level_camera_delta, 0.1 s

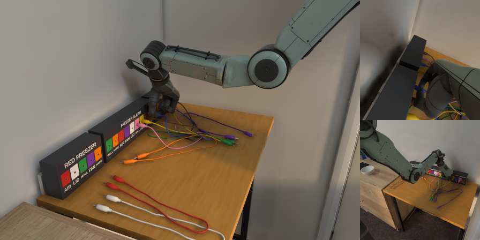R -83 450 1012, -25 96 -9, 54 21 82, 0, tips 22 44 128, 25 67 130, 8 54 76, -13 52 68. Camera 494, 0 41 91, 100 0 0

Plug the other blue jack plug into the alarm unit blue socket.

R490499505500500500500t504523486i505478485m500500499r500500499
